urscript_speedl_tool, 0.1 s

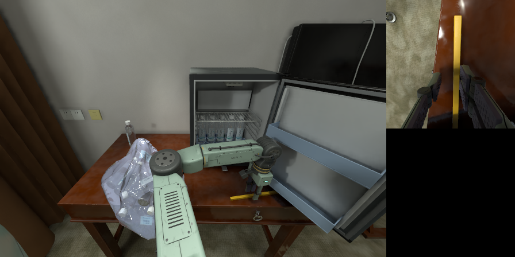R 270 544 397, 0 100 0, -15 0 99, 30. Base. Camera 592, 0 48 88, 100 0 0

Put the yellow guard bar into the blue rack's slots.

speedl(in_tool([0.000, 0.005, 0.054, 0.00, 0.00, 0.00]), a=5)
rq_move(191)
set_base([0.000, 0.000, 0.00])
